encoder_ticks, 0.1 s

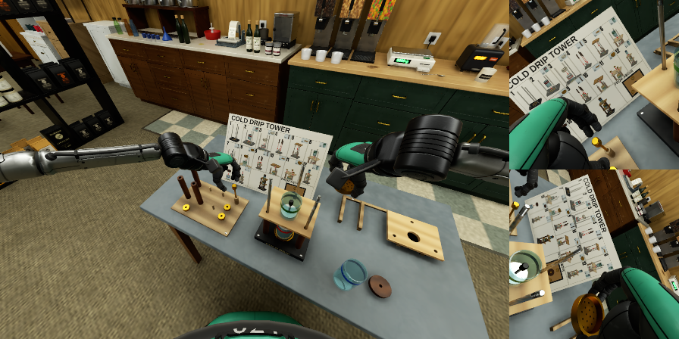R joints 72 76 -70 143 49 -82 49, 387 -218 1056, 7 -25 -97, 97 24 0, 51, tips 15 13 124, 24 79 125, 7 78 125, -10 42 56, -22 42 51. L joints 87 52 -104 107 68 -35 34, 481 81 942, -7 -15 -99, -83 56 -3, 36, tips 15 -21 124, 24 -73 125, 6 -72 125, -10 -40 66, -21 -40 59. Torso joints 331. Base. Head 0 43. Camera 103 0 1389, 70 0 -72, 0 -100 0
2865,2907,1251,3679,2603,1119,2610,51,15,13,124,24,79,125,7,78,125,-10,42,56,-22,42,51,3037,2634,864,3271,2826,1648,2437,36,15,-21,124,24,-73,125,6,-72,125,-10,-40,66,-21,-40,59,331,0,0,2048,2049,2538

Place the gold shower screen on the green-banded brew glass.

2917,2763,1280,3648,2640,980,2653,36,16,30,122,23,72,125,6,71,123,-10,42,56,-22,41,51,3037,2635,864,3271,2827,1649,2436,36,15,-22,124,24,-73,125,6,-72,125,-10,-40,65,-21,-40,59,331,0,0,2048,2047,2537
